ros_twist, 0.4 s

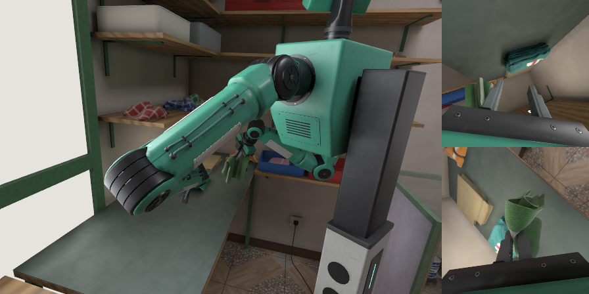R 485 -41 1005, 58 -9 -81, -80 11 -59, 10. L 439 235 966, 74 -47 -48, 67 55 50, 46. Base. Camera -354 753 1387, 74 -61 -28, -62 -78 5

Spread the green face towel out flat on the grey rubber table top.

right_twist: {linear: {x: 0.000, y: 0.000, z: 0.000}, angular: {x: 0.00, y: 0.00, z: 0.00}}
right_gripper: {position: 0.007}
left_twist: {linear: {x: -0.001, y: 0.000, z: 0.001}, angular: {x: 0.00, y: 0.00, z: 0.00}}
left_gripper: {position: 0.046}
cmd_vel: {linear: {x: 0.016, y: 0.008}, angular: {z: -0.517}}
